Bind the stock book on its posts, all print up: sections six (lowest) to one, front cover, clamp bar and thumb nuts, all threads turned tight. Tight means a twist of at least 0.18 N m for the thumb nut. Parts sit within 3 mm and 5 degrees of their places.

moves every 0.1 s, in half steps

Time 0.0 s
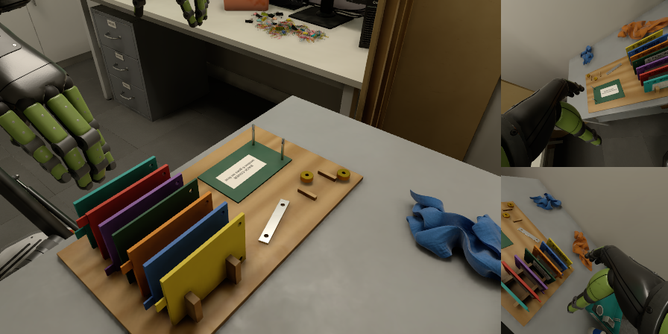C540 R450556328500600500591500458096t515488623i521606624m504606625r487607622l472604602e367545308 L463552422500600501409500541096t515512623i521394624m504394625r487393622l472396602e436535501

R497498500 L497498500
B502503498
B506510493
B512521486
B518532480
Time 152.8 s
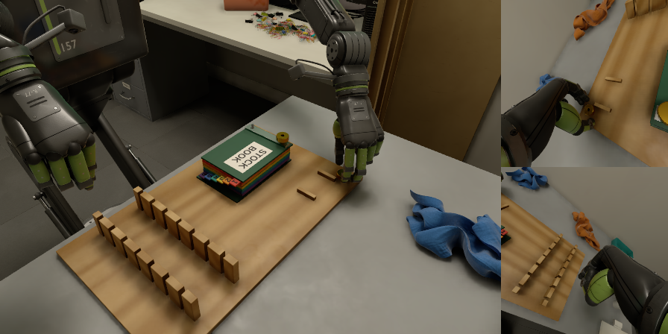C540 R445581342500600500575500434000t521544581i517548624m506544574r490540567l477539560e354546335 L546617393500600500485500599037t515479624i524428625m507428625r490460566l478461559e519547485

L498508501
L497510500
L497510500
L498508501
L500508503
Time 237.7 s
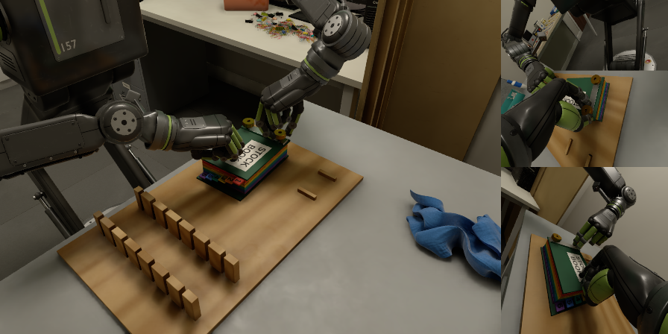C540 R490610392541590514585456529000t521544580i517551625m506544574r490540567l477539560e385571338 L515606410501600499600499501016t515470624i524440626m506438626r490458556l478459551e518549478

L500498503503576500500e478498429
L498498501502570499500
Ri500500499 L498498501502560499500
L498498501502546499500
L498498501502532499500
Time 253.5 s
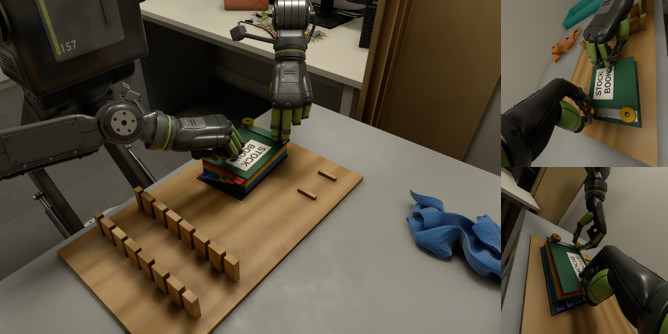C540 R490610392542590514585456530000t521544580i517551625m506544574r490540567l477539560e385571338 L515606410501600500510500600015t517471624i525439626m506441625r490459557l478459551e518537506

L502498506503568500500t498478492r499499499l500499499
L502498506503572500500
L501498504501574502500
L501498504501576502500
L501498504501578502500
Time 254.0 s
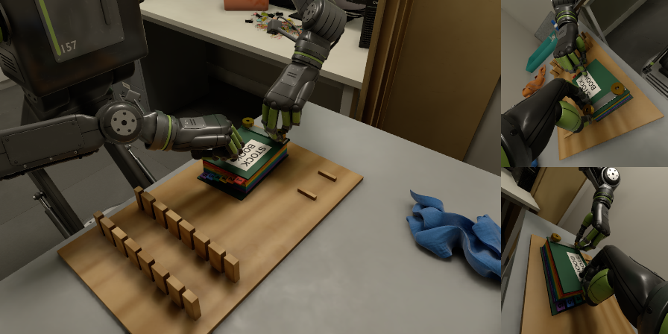C540 R490610392541590514585456530000t521544580i517551625m506544574r490540567l477539560e385571338 L515606410501600500570500571015t515470624i526439626m506441625r490458556l478458551e520549499

Ri500498499 L501500504501578502500e499510432
L501500504503576500500
L501498504503576500500
L501500504503578500500
L501500504503578500500e484498421
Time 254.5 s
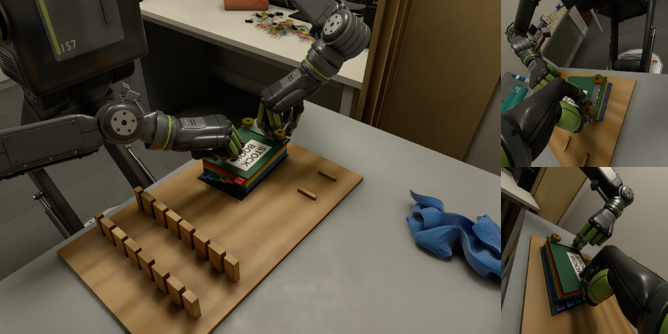C540 R490610392541590514585456530000t521544580i517551625m506544574r490540567l477539560e385571338 L515606410500600499600500508015t514471624i525440626m506440625r490458556l478458551e519552481

L501500504503576500500
Re500502500 L503500503504574499500e479490431
R497516497i500497499 L501500504503568497500
L501498504502558499500
R497514497 L503498503503544500500t503477493m500514494r500499500
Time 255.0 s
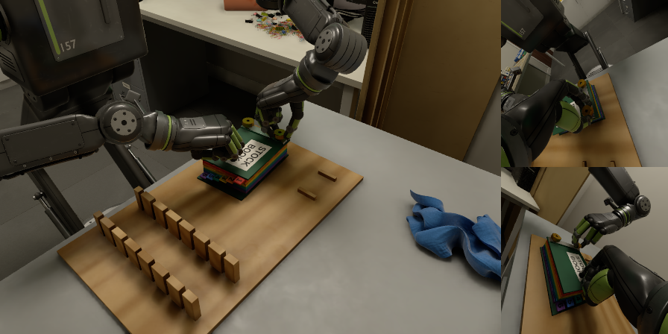C540 R490610392542590514585456529000t521544580i517551625m506544574r490540567l477539560e385571338 L515606411500600499586500449015t512471624i525441626m506441625r490458556l478458551e514550465

L501500502503530500500
L501500502502516499500
Lt504477492i496515494m499513494
hold
hold
Ri501496499 L498498501500500500500
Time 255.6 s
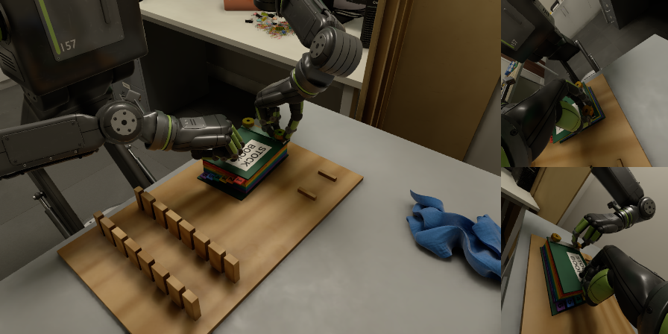C540 R490610392541590514585456529000t521544580i517551625m506544574r490540567l477539560e385571338 L515606411500600500580500440015t513471624i525441626m505441625r490457556l478458551e513550462

hold
Ri501496498 Lt505477492
Ri501494497
Ri501494497 L500498500500500500500
R497516497
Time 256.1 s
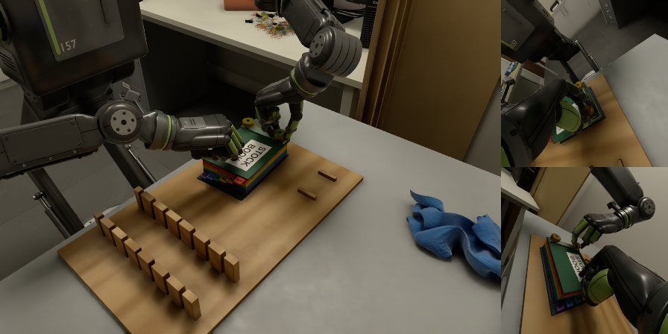C540 R490610392542590514585456529000t521544580i517553625m506544574r490540567l477539560e385571338 L515606411500600499580500440015t514472624i525441626m505441625r490457556l478458551e513550462

Ri501492497
Ri501491497
Ri501490497 Lt504478493m500512494
L501498502500496500500t502490498i498507498m500505498
Ri502490497 L501500502503490500500t500501500i500499500m500499500
Ri502490496 L501498502503482500500t500502500i500497500m500497500
Ri502489496 L501496502503474500500t500504500i500496500m500496500
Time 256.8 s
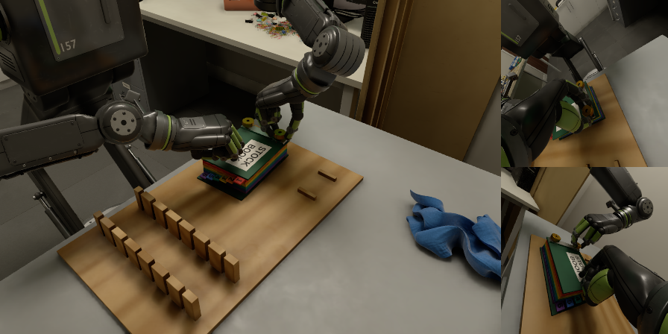C540 R490610392542590514585456529000t521544580i517552626m506544574r490540567l477539560e385571338 L515606411500600501585500447020t513474624i525438626m505438625r490457556l478458551e513550463

L501496502500460500500t501511500i500486499m500487500r500502502l500501501
Ri501488496 L500496503500444500500t501510500i499486499m501486499r500501504l501502505
R495514497i502488496 L500498503500430500500t501504500i499491500m501490500l500501504e522500555
L500498500500420500500t501499500i499498500m501497500r500501506l501502504
Ri502487495 L500498500500414500500t501497500m500501500l501501505
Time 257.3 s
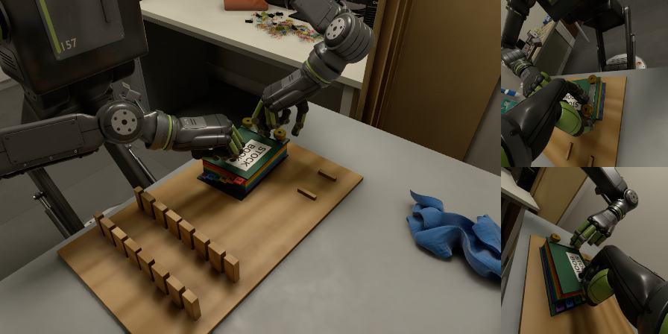C540 R490610392542590514585456529000t521544580i517549625m506544574r490540567l477539560e385570338 L516606411500600501600500505040t515481624i524426626m506425625r490459562l478461556e517551475

L498498501500414500500r500501505l501501504e518498585
Ri502488495 L498496501499414498500m500501500r500500502
Ri502488495 L499496498499412498500r500500502l500500501e507488581
R495516497 L497498500498412501500
L499496498498414501500e498478568
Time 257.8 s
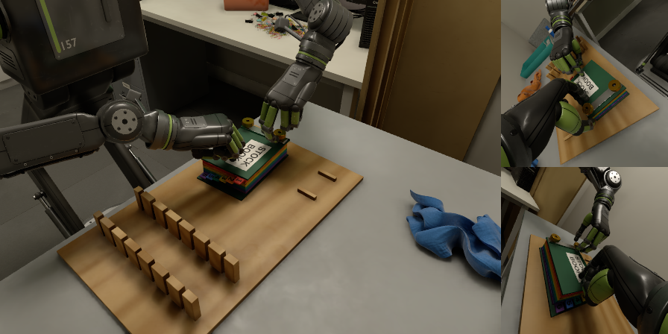C540 R490610392542590514585456529000t521544580i517548625m506544574r490540567l477539560e385570338 L515606411500600501565499576038t515480624i524426625m506426625r490460566l478461559e520549497

Ri502488495 L499498498500414500500
Ri502488495 L499496498499416498500
L497496497499422498500e491448526
R493514495 L496496498498428501500
Ri502488495 L496498498501434502500e495470504
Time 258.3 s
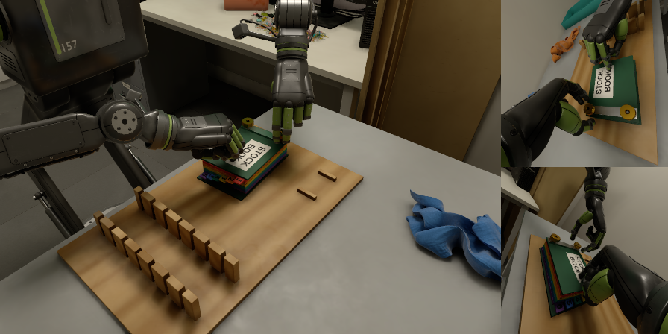C540 R490610392542590514585456529000t521544580i517548625m506544574r490540567l477539560e385571338 L515606411500600501499499600038t515480624i524426625m506426625r490460566l478461559e518538507

R495516497 L497500500501434502500e501504502
Ri502487495 L499498498500430500500e505528493
L500498497499424498500
L500498497499418498500
Ri502488495 L500496497500414500500
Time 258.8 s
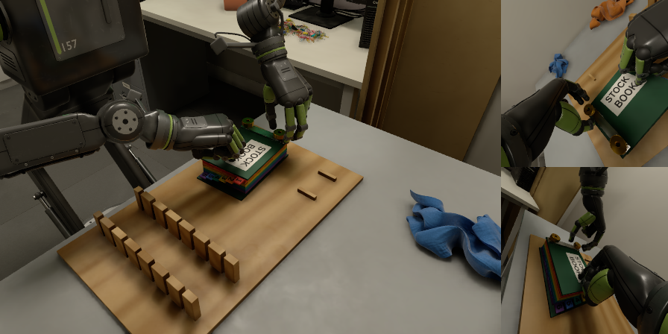C540 R490610392542590514585456529000t521544580i518546624m506544574r490540567l477539560e385571338 L516606411500600501436499577038t515480624i524426625m506426625r490460566l478461559e519541503

L497498497500412500500
L497498497502412499500
Ri500490496 L497498500502412499500e494494415
R492516499 L497498500502412499500e489486414
L499498498502412499500e483488414
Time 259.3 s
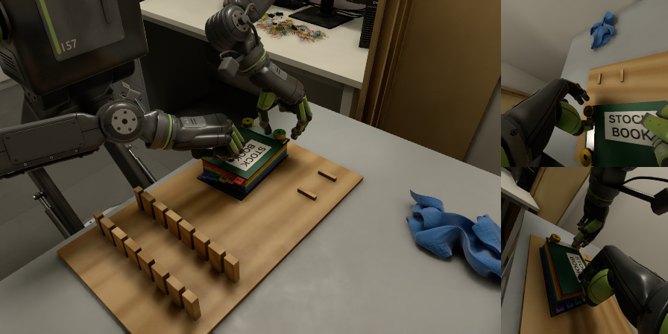C540 R490610392542590514585456529000t521543581i518545624m506544574r490540567l477539560e385571338 L516606411500600500400500507038t515480624i524426625m506426625r490460566l478461559e518540483

L499500498501416502500
Ri502490496 L499500498501426502500e483500438
L497500500503438500500e480480446
Ri501492496 L498498501502454499500e480470459
L498498501500472500500
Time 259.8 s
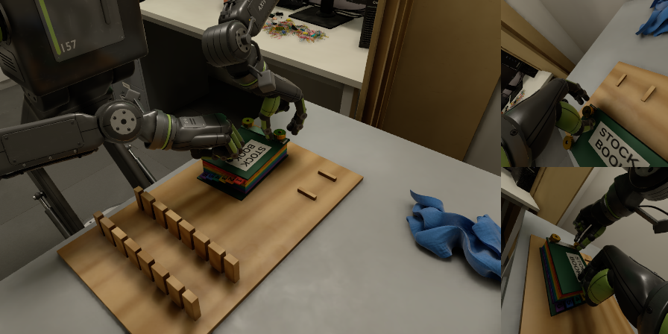C540 R490610392542590514585456529000t521544581i518544623m506544574r490540567l477539560e385570338 L516606410500600501412501452038t515480624i524426625m506426625r490460566l478461559e514537468

R496516498i501493497 L500498500500488500500e494488490
R497516497i501493497
Ri501494497 L500498500500500500500
R496514498i501496498
Ri500497499 Lt500495500i500505500m500505500
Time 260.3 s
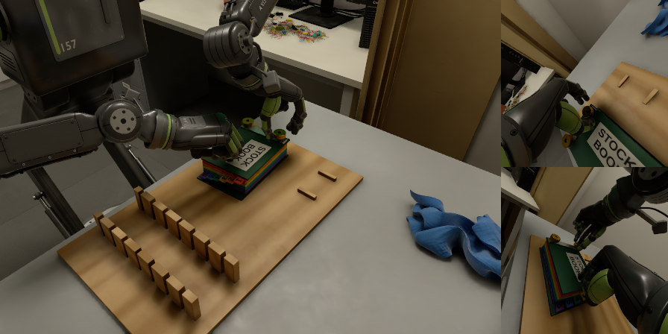C540 R490609392541590514585456529000t521544580i518545623m506544574r490540567l477539560e385570338 L516606410500600501414501449038t515480624i524426625m506426625r490460566l478461559e513535466

Ri501495498 L498500501498500501500
Li500505500m500505500
Ri500497499 L498500501t500496500i500506500m500505500
Ri500498499 Lt500496500i500505500m500505500
Lt500496500i500506500m500505500
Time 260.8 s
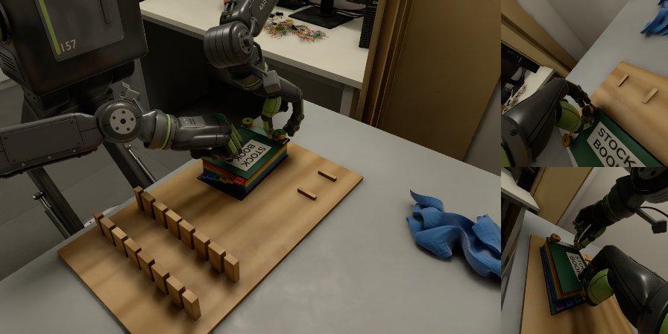C540 R489610391541590514585456529000t521544580i518545624m506544574r490540567l477539560e385570338 L515606410499600500414500449023t515473624i524435626m506435625r490460566l478461559e513536467

Lt500501500i500506500m500505500
Li500506500m500505500
L500500503500504500500i500506500m500502500
Ri500499500 L500500503499516498500m500499500
L498498501499530498500t500490498i499504498m500504498r500500499
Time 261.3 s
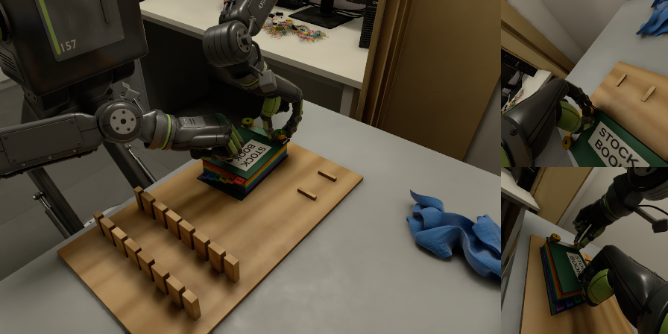C540 R490610391541590514585456529000t521543580i518545623m506544574r490540567l477539560e385570338 L516606410500600500410500456020t516475625i525441626m506438625r490460566l478461559e513535468

Ri499500500 L498498501500544500500t501480494i498508496m500508496r500500497l501499498
R499514498i499500500 L498498501500556500500t501483496i498507497m500508497
Ri499500500 L500498503500568500500t500484496i498509497r500500497l501499497
Ri499501500 L500498503500574500500t500482495i498510497m499508497r500500497e513488560
R499512498i499502500 L500498503498576501500t500479494i497512496m499510496l500500498
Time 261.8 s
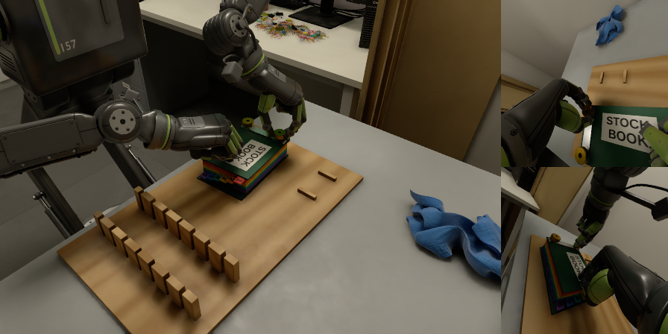C540 R489610391541590514585456529000t521544581i518546624m506544574r490540567l477539560e385570338 L515606410500600500401500512017t516472624i524441626m506439625r490460562l479460556e516534479

L500498503498578501500t500477492i497513495m499511495r500500497l500500498
L501496504499578498500t501476492l500500498e509500577
R499512498i499501500 L501496504499576498500t500476492r500499497l500499498
L501496504499576498500r500499497l500499498
L502498506500576500500
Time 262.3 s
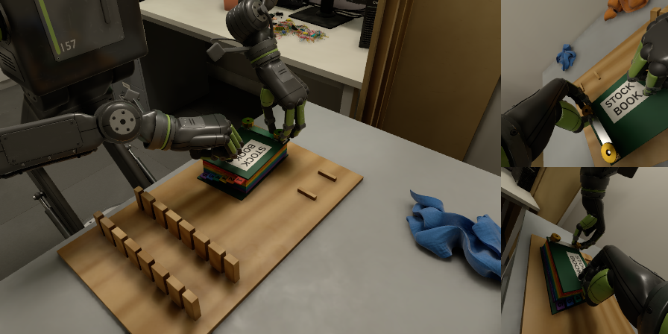C540 R489610391541590514585457529000t521544581i518546624m506544574r490540567l477539560e385570338 L515606410500600500433500574016t517471624i524440626m506439625r490459558l478459553e518534498

L502498506500576500500r500499498l500499498e497500551
L502496506499574498500
L504496505497568500500
Ri499502500 L504496505498564501500t499478492i497515494m499512494r499499499
L505496503500562500500e504524510
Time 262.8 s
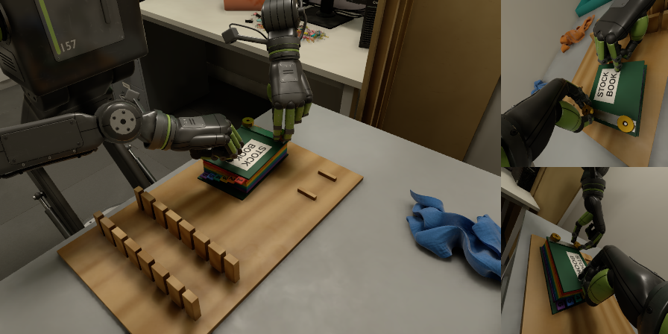C540 R489610392541590514585457529000t521544581i517546624m506544574r490540567l477539560e385570338 L515607411500600500491500600016t517470624i524440626m506439625r490458556l478458551e518535506

L504496502499562498500e508552509
Ri499502500 L505496503499564498500
R500514497i499503500 L505498503500570500500
Ri498503500 L504498502500574500500
Ri498504500 L504496502498576501500
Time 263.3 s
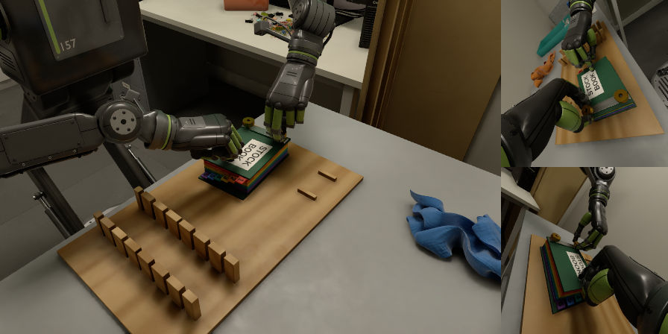C540 R490610392541590514585456529000t521544581i517547624m506544574r490540567l477539560e385570338 L515607411500600500552500585016t516470624i524440626m505439625r490458556l478458551e520546504

Ri498504501 L504498502498576501500
Ri498505501 L503498500500578500500
Ri498506501 L501498502500578500500
Ri498506501 L500498500500576500500e495506425
Ri498507501 L500498500500576500500t499478492i497514495r500499500
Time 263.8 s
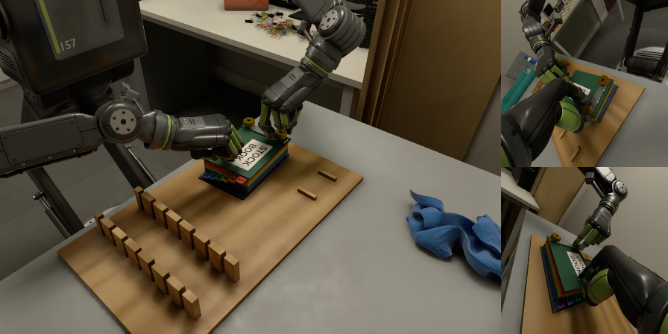C540 R489610392541590514585457529000t521544580i517548624m506544574r490540567l477539560e385570338 L515606411500600499595500531016t515471624i524441625m505439625r490458556l478458551e520552488

L500498500500578500500
Ri498507501 L500498500500578500500e484492421
Ri497508501 L499498498502576499500
R499512498 L499498498502572499500
Ri497508501e501508502 L497498500500566500500e480494446
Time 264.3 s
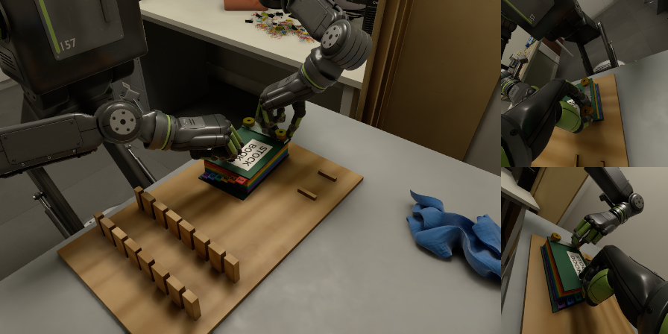C540 R489610391541590514585457529000t521544580i517549625m506544574r490540567l477539560e385570338 L515606411500600500593500464016t514471624i523441625m505439625r490457556l478458551e515551469

Ri497508501 L497498500500554500500
Ri497509501 L496498498500540500500
L496498498500524500500
Ri497510502 L496498498501512502500
hold
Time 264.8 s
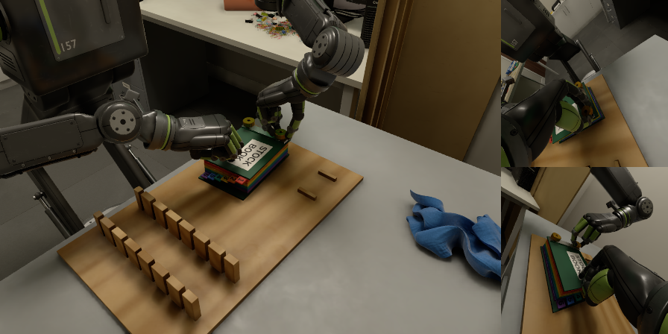C540 R489610391541590514585457529000t521544580i517550625m506544574r490540567l477539560e385570338 L515606411500600500581500441016t514472624i523442625m505439624r490457556l478458551e513550463

L496498498500500500500
hold
hold
L498498501
hold
hold
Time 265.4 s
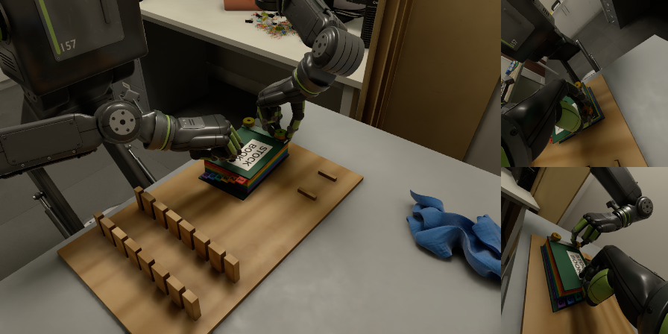C540 R489610391541590514585457529000t521544580i517551625m506544574r490540567l477539560e385570338 L515606411500600500581500441016t514472624i523442625m505439624r490457556l478458551e513550463

hold
L498498501
hold
Ri498507501
hold
Lt501483495i499508497m500508497
L497498500500496500500t500495499i500502499m500502499
L496498498500490500500t500501500i500499500m500499500
L496496498500482500500t500503500i499497500m500497500
L499494498500470500500t500504500i500493500m500495500
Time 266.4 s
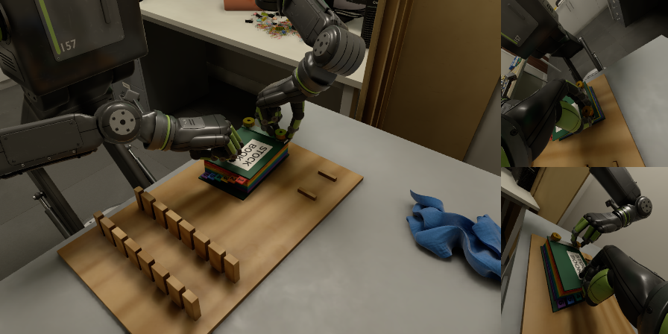C540 R489610391541590514585457529000t521544580i517551625m506544574r490540567l477539560e385570338 L515606411500600500585500447021t514475624i523440625m505438625r490457556l478458551e513550464

L500496500500454500500t500509499i500485499m500489500r500500503l500500503
Ri498506501 L501498502500438500500t501507500i500485500r500501504l501502505e518502545
L501498502500424500500t501503500i500492500m501494500r500502507l500501503
R502512499 L501498502498416501500t501499500i500499500r500501504l501502505
Re503504500 L500500503498412501500r500500503e520498584
